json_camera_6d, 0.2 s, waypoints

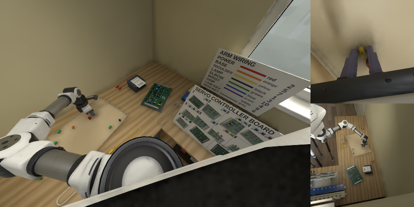R -460 71 759, 0 58 82, 71 58 -41, 20. Base. Head -15 55. Camera 690, 0 -57 -82
{"arm": {"position": [-0.460, 0.071, 0.759], "rotation": [0.709, -0.578, 0.405, 0.705, 0.579, -0.409], "gripper": 0.020}, "base": [0.000, 0.000, 0.000], "head": [-0.262, 0.959]}

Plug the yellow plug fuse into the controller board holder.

{"arm": {"position": [-0.461, 0.073, 0.760], "rotation": [0.704, -0.581, 0.408, 0.710, 0.577, -0.404], "gripper": 0.020}, "base": [0.000, 0.000, 0.000], "head": [-0.257, 0.947]}
